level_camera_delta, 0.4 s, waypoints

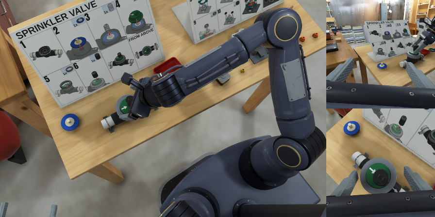R -108 836 311, -54 82 17, 29 0 96, 96. L -336 743 -9, 4 7 100, 99 12 -4, 110. Base. Camera 936, 0 94 33, 100 0 0

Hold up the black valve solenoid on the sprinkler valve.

R503499501503500511500 L500500500500500500500 B500501500
